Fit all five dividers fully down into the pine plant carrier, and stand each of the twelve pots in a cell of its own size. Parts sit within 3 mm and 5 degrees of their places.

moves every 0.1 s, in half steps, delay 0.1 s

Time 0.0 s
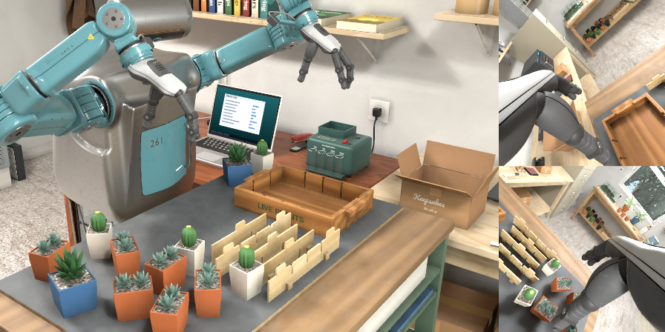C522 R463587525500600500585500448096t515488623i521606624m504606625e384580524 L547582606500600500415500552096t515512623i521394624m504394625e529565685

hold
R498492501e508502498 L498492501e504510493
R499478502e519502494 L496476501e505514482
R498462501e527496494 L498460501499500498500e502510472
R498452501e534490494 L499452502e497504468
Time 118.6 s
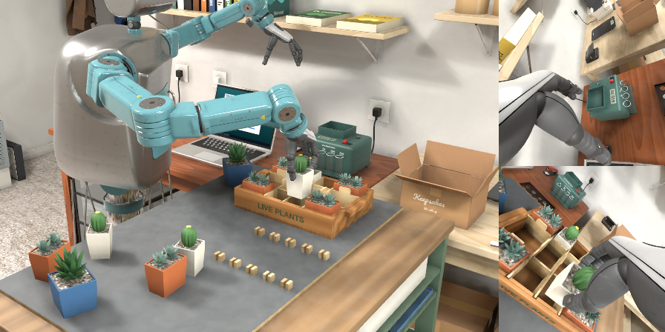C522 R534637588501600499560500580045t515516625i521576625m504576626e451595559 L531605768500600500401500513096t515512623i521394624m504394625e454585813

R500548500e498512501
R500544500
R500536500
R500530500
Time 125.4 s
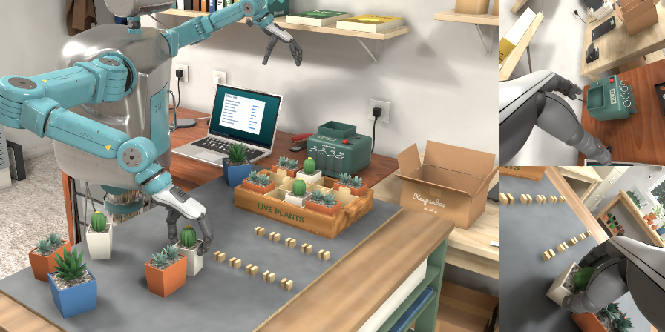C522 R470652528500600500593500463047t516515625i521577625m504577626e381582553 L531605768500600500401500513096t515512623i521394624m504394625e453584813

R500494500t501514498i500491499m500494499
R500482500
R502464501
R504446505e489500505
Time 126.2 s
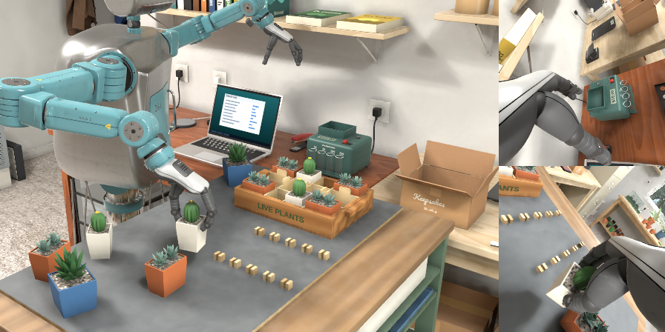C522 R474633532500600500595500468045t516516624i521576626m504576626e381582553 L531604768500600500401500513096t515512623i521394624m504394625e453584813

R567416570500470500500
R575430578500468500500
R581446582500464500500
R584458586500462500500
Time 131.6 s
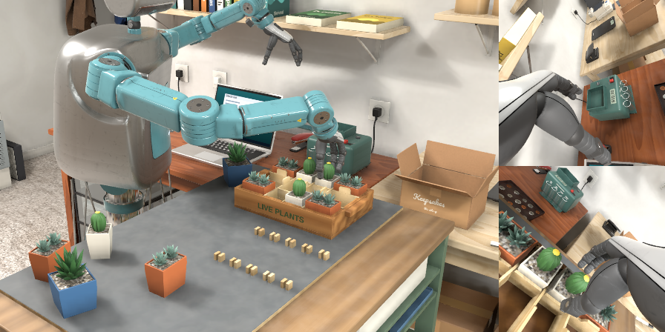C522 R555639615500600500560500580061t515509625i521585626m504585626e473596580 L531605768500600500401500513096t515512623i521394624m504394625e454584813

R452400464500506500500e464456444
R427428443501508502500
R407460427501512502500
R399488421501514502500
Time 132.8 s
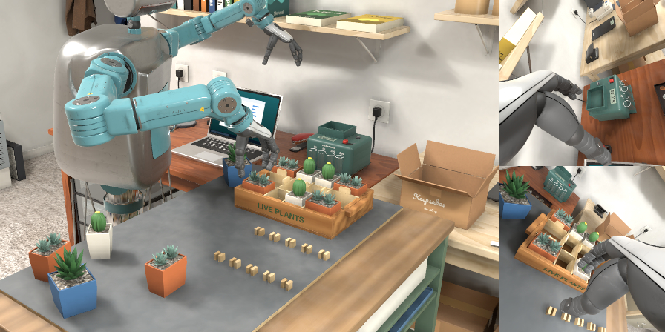C522 R500630573500600500577500564062t515509625i521585626m504585626e410587547 L531605768500600500401500513096t515512623i521394624m504394625e453584813

R425524443501510502500
R446514458501508502500
R462508470e464490506
R480502483e482500503
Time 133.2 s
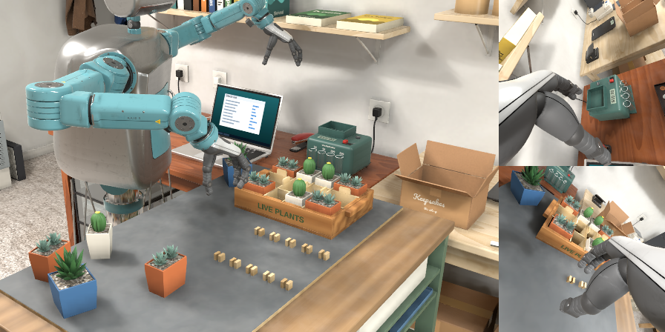C522 R486634563500600500581500558062t515509625i521585626m504585626e396581548 L531605768500600500401500513096t515512623i521394624m504394625e453584813

hold
hold
hold
B500500496
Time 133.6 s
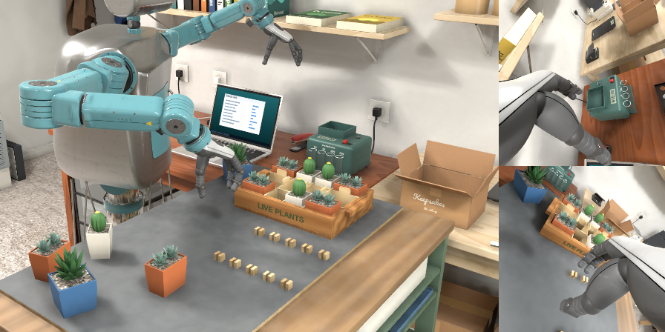C522 R484634561500600500581500558062t515509625i521585626m504585626e395581549 L531605768500600500401500513096t515512623i521394624m504394625e453584813

B501502486
B501504472
B502506458
B503507446
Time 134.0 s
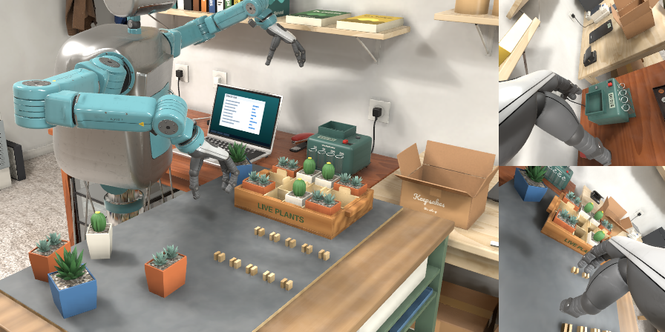C522 R477634558500600500584500554062t515509625i521585626m504585626e386581551 L536605762500600500402500519096t515512623i521394624m504394625e464584810

B504508437
B504509431
B504509428
B504509428
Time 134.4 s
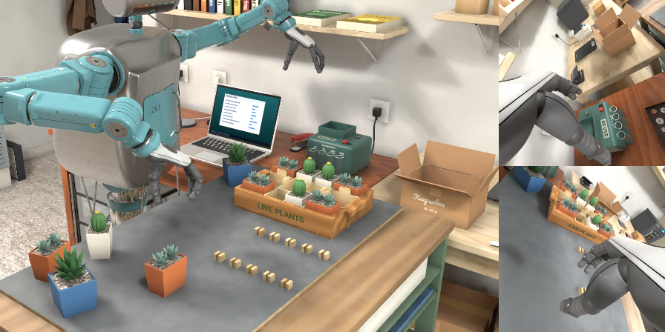C522 R453634549500600500593500536062t515509625i521585626m504585626e361581560 L551605738500600500407500538096t515512623i521394624m504394625e490584798

B504509432
B504508439
B503507449
B502505460
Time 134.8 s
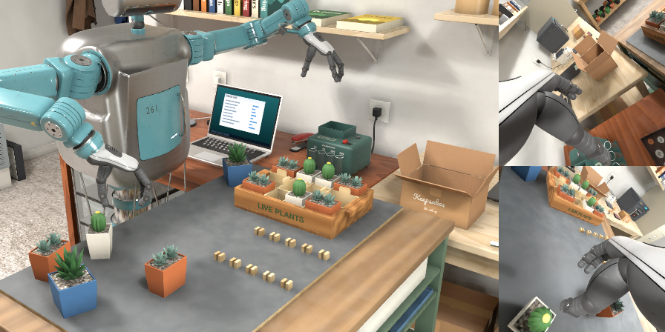C522 R428634545500600500599500517062t515509625i521585626m504585626e341581573 L561605711500600500417500555096t515512623i521394624m504394625e512584783

B501503474
B500502489
hold
hold
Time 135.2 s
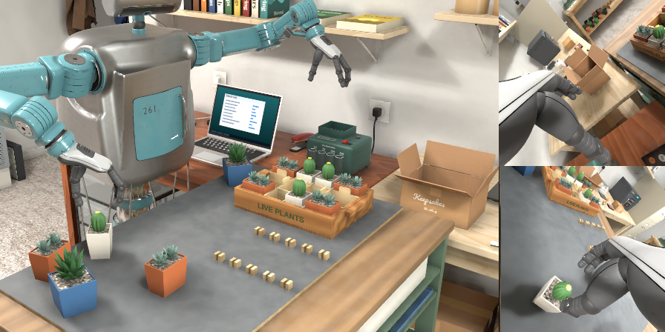C522 R419634545500600500599500510062t515509625i521585626m504585626e336581578 L563605701500600500420500560096t515512623i521394624m504394625e517584778

hold
hold
hold
hold
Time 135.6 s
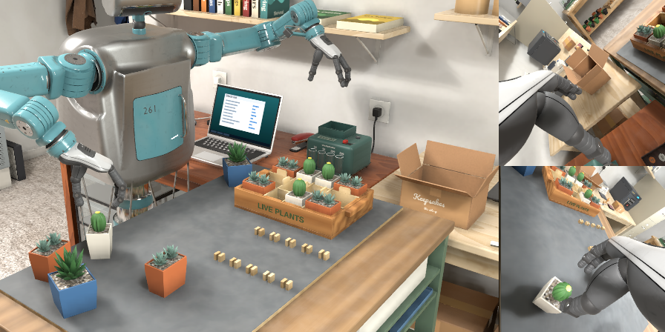C522 R420634545500600500599500511062t515509625i521585626m504585626e336581577 L563605702500600500420500560096t515512623i521394624m504394625e517584778

R498526499500502500500
R493552498500504500500
R495568497
R498568499
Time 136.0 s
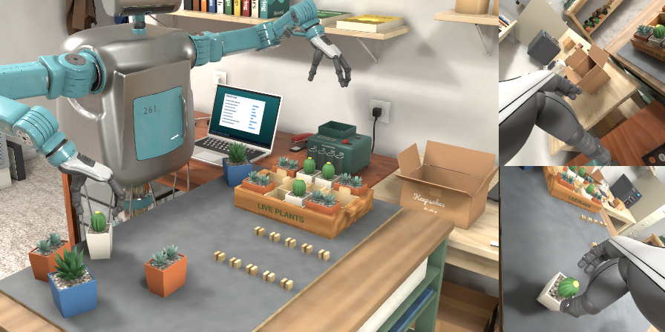C522 R419643544500600500600500509062t515509625i521585626m504585626e336582577 L563605702500600500420500560096t515512623i521394624m504394625e517584778

R500558500
R500542500
R500522500
hold
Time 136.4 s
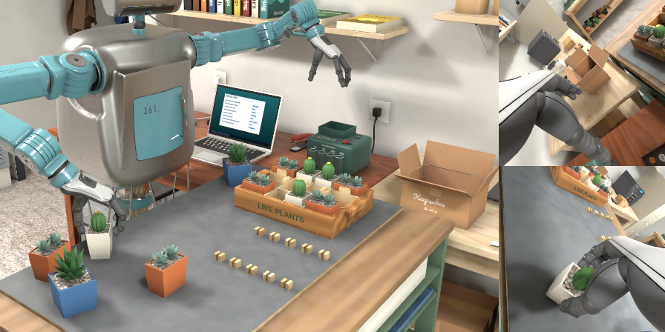C522 R419652544500600500600500509062t515509625i521585626m504585626e338583576 L563605702500600500420500560096t515512623i521394624m504394625e517584778

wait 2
Rt500505500i500496500m500495500
hold
Ri500496500m500495500
Rt500504500i500495500m500494500
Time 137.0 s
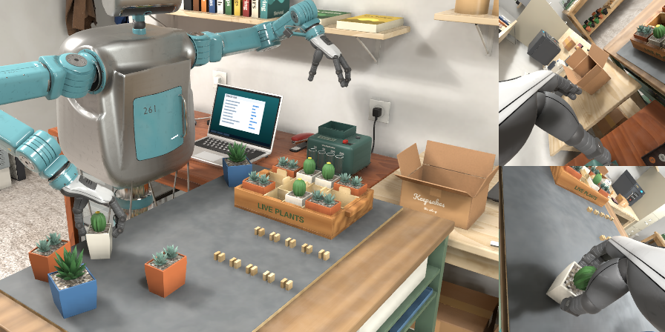C522 R419652544500600500600500509054t516512625i521582626m504581626e338583576 L563605702500600500420500560096t515512623i521394624m504394625e517584778

Rt499504500i500495500m500494500
Ri500495500m500494500
Rt500499500i500494500m500500499
Ri500498500
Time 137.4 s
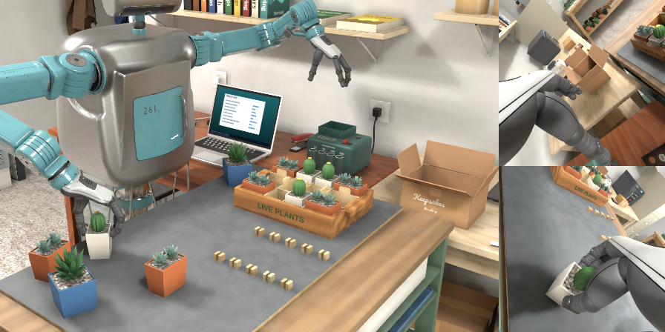C522 R419652544500600500600500509048t515514625i521577626m504576626e338583576 L563605702500600500420500560096t515512623i521394624m504394625e517584778

Rt500506499i500498499m500497499
Rt501513498i500495499m500495499
Rt501516498i500492499m500494499
Rt500514498
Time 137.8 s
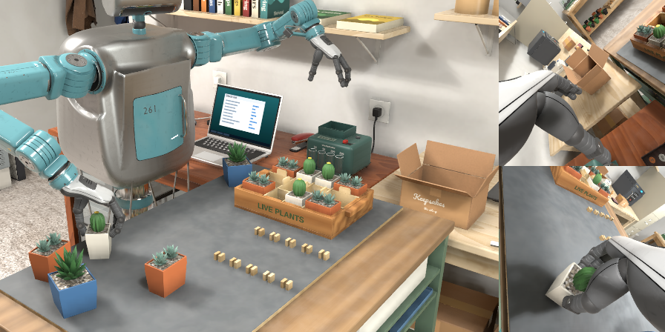C522 R419652544500600500600500509046t516515624i521576625m504576625e338583576 L563605702500600500420500560096t515512623i521394624m504394625e517584778

R500492500i499491499m500493499
R500480500
R502462501
R505442503
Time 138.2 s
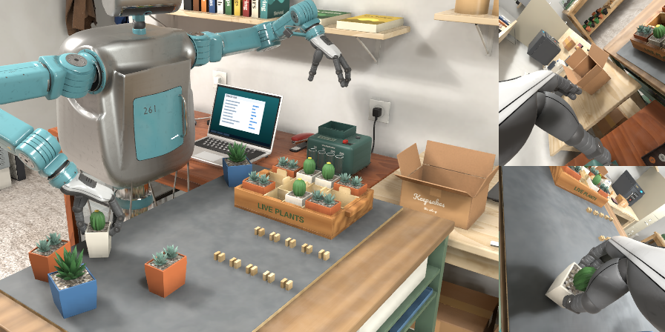C522 R419650544500600500600500509045t515515624i521575626m504575626e337582576 L563605702500600500420500560096t515512623i521394624m504394625e517584778

R517420509500496500500
R537400520500492500500
R559396530500486500500
R578404539500482500500
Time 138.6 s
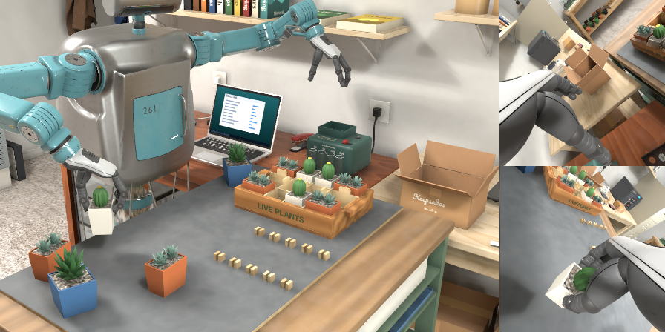C522 R424632547500600500599500513045t515515624i521575626m504575626e340582575 L563605702500600500420500560096t515512623i521394624m504394625e517584778

R593422547500478500500
R604436555500476500500
R611450559500474500500e610520448
R616462559500474500500
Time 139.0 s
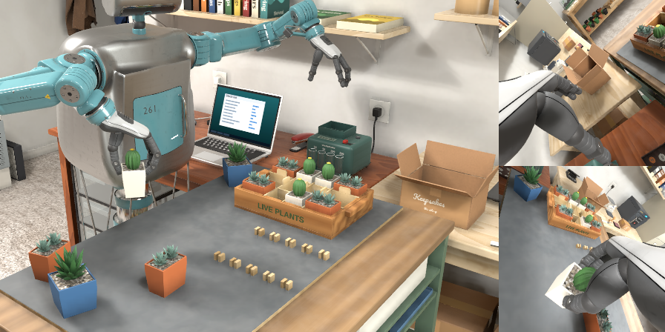C522 R444616558500600500596500529045t515515624i521575626m504575626e359588563 L563605702500600500420500560096t515512623i521394624m504394625e517584778

R618472559500474500500
R618482561502474499500
R619490563501472498500
R619498565499472498500
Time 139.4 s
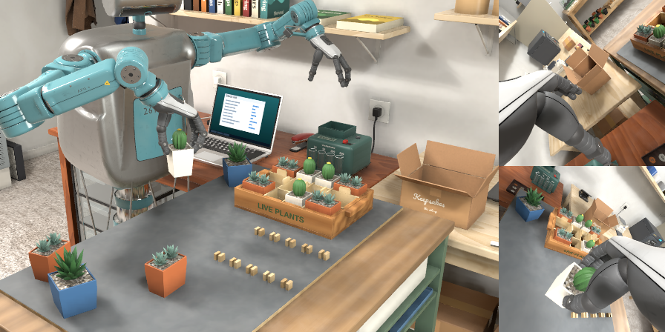C522 R469611570499600500588501547045t515515624i521575626m504575626e387589558 L563605702501600500420500560096t515512623i521394624m504394625e517584778

R621504562499472498500e630496517
R621510562500472500500e628494531
R618516561499472498500e630494543
R616524561499474498500
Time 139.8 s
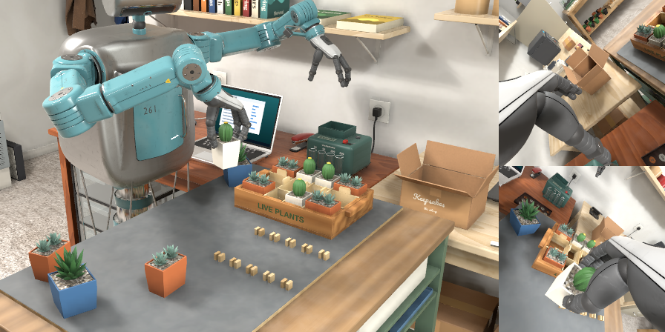C522 R495612583499600500577501564045t515515624i521575626m504575626e416588564 L563605702501600500420500560096t515512623i521394624m504394625e517584778

R609530557499476498500
R596534549499478498500
R576532538499482498500
R552526526499488498500
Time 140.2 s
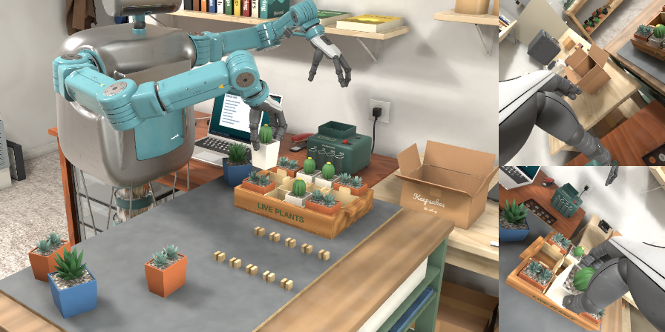C522 R516618594499600500564501576045t515515624i521575626m504575626e437588578 L563605702500600500420500560096t515512623i521394624m504394625e517584778

R529518514499494498500
hold
R502502499
hold
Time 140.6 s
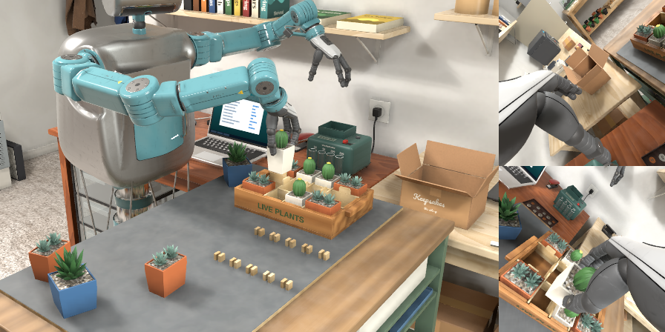C522 R522621597500600500561500579045t515515624i521575626m504575626e441589582 L563605702500600500420500560096t515512623i521394624m504394625e517584778

hold
R500526500
R501554502501498498500
R502568501
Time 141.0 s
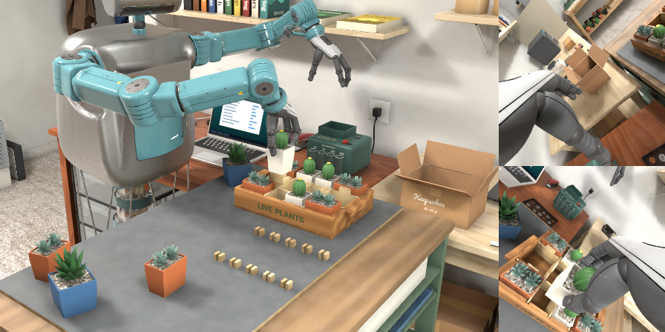C522 R522625597500600500561500579045t515515624i521575626m504575626e441592582 L563605702500600500420500560096t515512623i521394624m504394625e517584778

R502564499
R500562500e494528500
R498560501e493524498
R498554501
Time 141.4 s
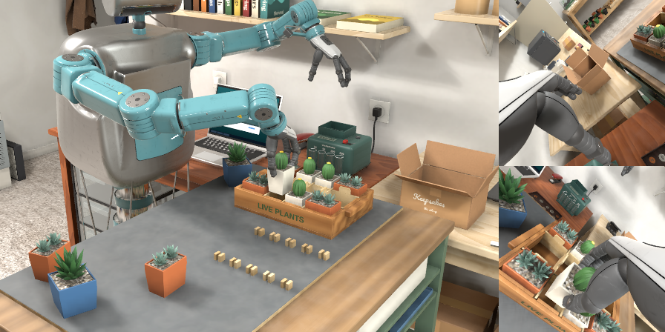C522 R522639597501600500561499580045t515515624i521575626m504575626e440598582 L563605702500600500420500560096t515512623i521394624m504394625e517584778

R500550500
R502540499
R500532500
R500516500
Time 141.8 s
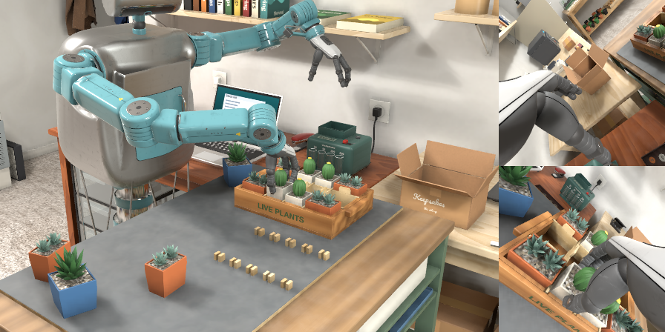C522 R522649597501600500561499580045t515515624i521575626m504575626e440603583 L563605702500600500420500560096t515512623i521394624m504394625e517584778

hold
R500500500
hold
Rt499510499i500494499m501495499
Rt500503500i500498500m500498500
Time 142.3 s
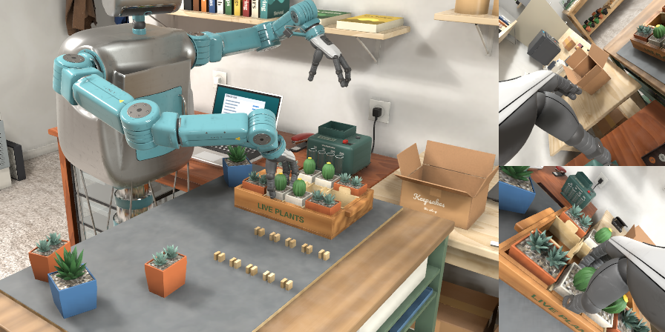C522 R522650597501600500561499580045t515515624i521575626m504575626e440603583 L563605702500600500420500560096t515512623i521394624m504394625e517584778

Rt500499500i500501500m500501500
Rt500499500i500502500m500501500
Rt500499500i500502500m500502500
Rt500498500i500502500m500503500
Rt500496500i500504500m500504500
Rt500497500
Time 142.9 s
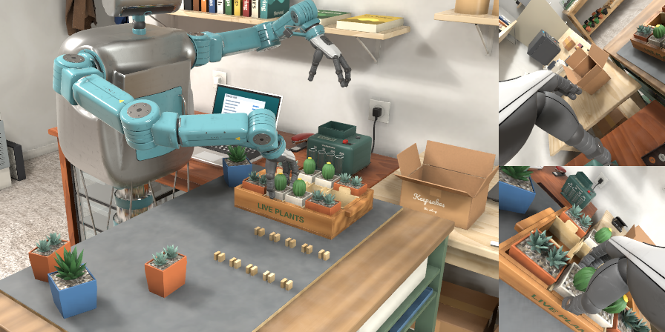C522 R522650597501600500561499580052t515512624i521578626m504578626e440603583 L563605702500600500420500560096t515512623i521394624m504394625e517584778

Rt501500500i500504500m500503500
Rt500501500i500502500
Rt500502500
hold
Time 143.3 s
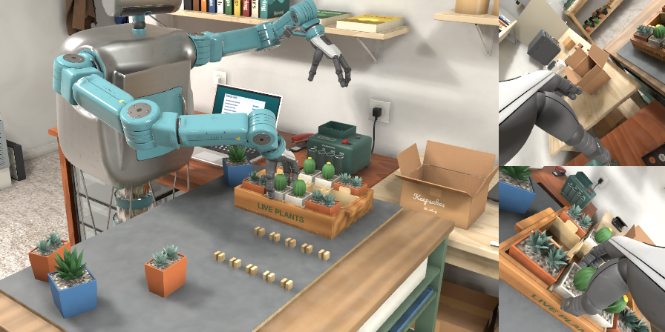C522 R522650597501600500561499580057t515511624i521582626m504582626e440603583 L563605702500600500420500560096t515512623i521394624m504394625e517584778

hold
hold
hold
R500480500t500497500i500503500m500503500
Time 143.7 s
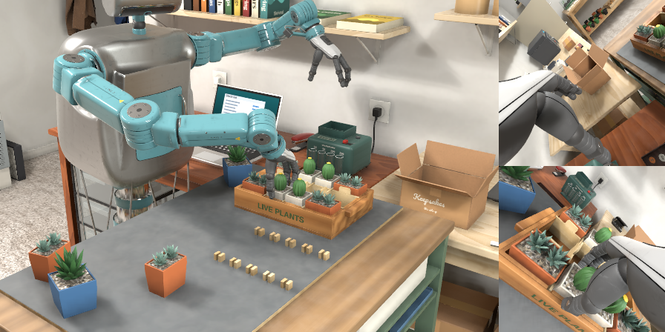C522 R522650597501600500561499580056t515511625i521582626m504582626e440603583 L563605702500600500420500560096t515512623i521394624m504394625e517584778

R500454500
R498424499
R493404496500502500500
R478390488500506500500e479448471
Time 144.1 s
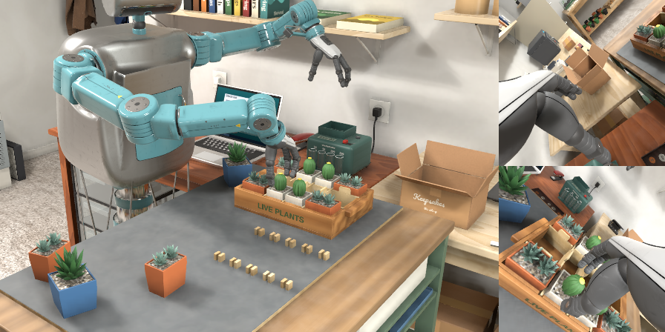C522 R522636597501600500561499579061t515509625i521585626m504585626e439597581 L563605702500600500420500560096t515512623i521394624m504394625e517584778

R457386475500512500500e457448454
R431402458500520500500e425462439
R409426446500528500500
R396454437501532502500
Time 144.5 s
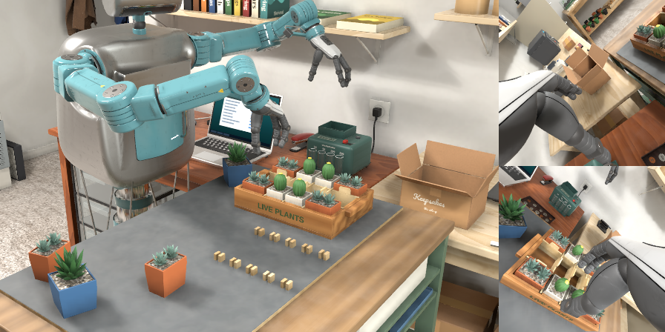C522 R508616589502600499571499570061t515509625i521585626m504585626e425589569 L563605702500600500420500560096t515512623i521394624m504394625e517584778

R388476433502534501500
R385496430502534501500
R383506430501534502500e365504467
R386516432501534502500e367502481
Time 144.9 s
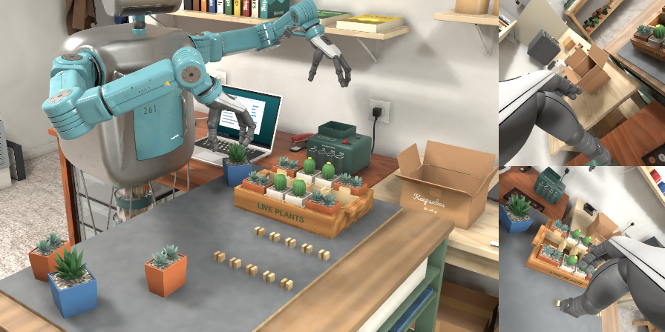C522 R484613575502600500587499550061t515509625i521585626m504585626e397590559 L563605702500600500420500560096t515512623i521394624m504394625e517584778

R386522432501534502500e365502494
R388526431501534502500e364500507
R388528431501534502500
R388532433501534502500
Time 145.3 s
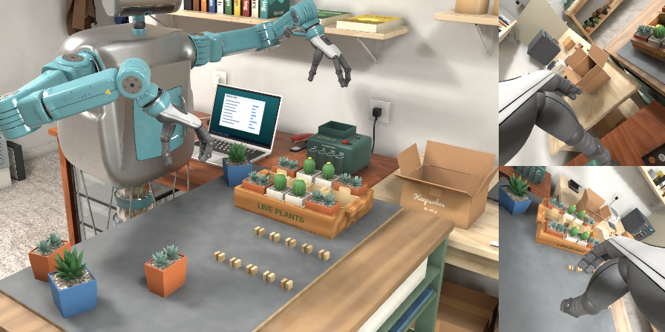C522 R460618561501600500596499527061t515509625i521585626m504585626e369590560 L563605702500600500420500560096t515512623i521394624m504394625e517584778

R388534433500534500500
R388536433500534500500
R390538433501534502500
R390538433501532502500
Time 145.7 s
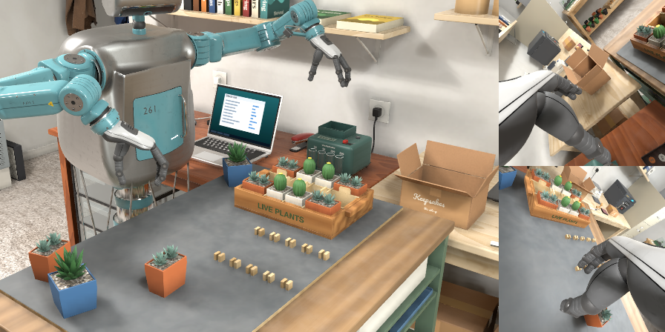C522 R436626547501600500600499502061t515509625i521585626m504585626e346585570 L563605702500600500420500560096t515512623i521394624m504394625e517584778

R390538433500532500500
R388536433500534500500
R391534434501534502500e454480543
R403530439501530502500e465488536
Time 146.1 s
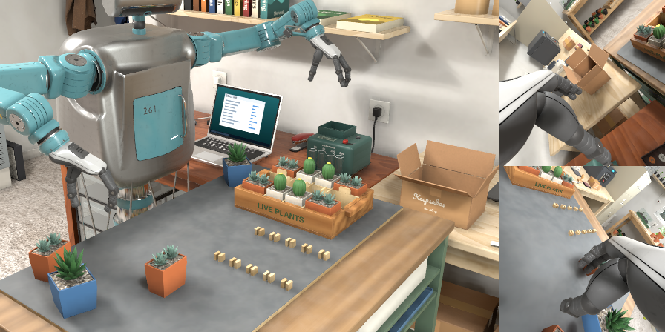C522 R413633533501600500597499478061t515509625i521585626m504585626e333579580 L563605702500600500420500560096t515512623i521394624m504394625e517584778

R416522448500526500500e476492526
R434514461500520500500
R455506474499514502500
R480502487
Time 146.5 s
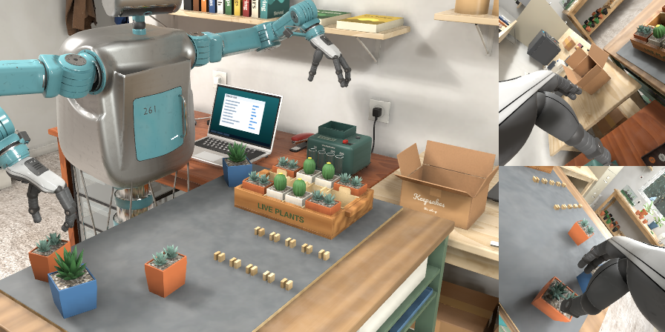C522 R398637524501600500593499463061t515509625i521585626m504585626e330578585 L563605702500600500420500560096t515512623i521394624m504394625e517584778

R493502496500502500500
hold
hold
hold
